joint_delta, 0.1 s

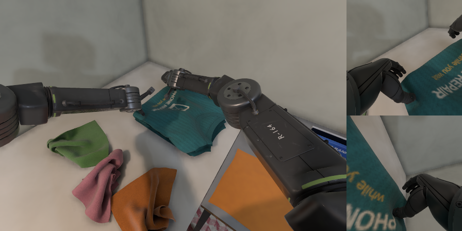R joints 85 9 -118 35 56 -20 29, 797 -137 869, 46 -30 -84, 81 53 25, 52, tips 13 7 105, 18 72 105, 3 72 105, -10 72 102, -23 75 92. L joints 97 14 -120 82 54 -59 127, 644 33 870, 19 -29 -94, -84 -55 -1, 53, tips 13 -7 104, 18 -72 105, 3 -72 105, -10 -72 102, -23 -74 91. Torso joints 673. Base. Head -12 46. Camera 134 -16 1344, 68 -14 -72, -20 -98 0

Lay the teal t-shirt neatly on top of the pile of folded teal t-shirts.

R502501501502501498500499t500501500i500500500m500500500r500500500l499501500 L501500501500501499499500t500500500i500499500m500500500r500500500l500500500 B500500500
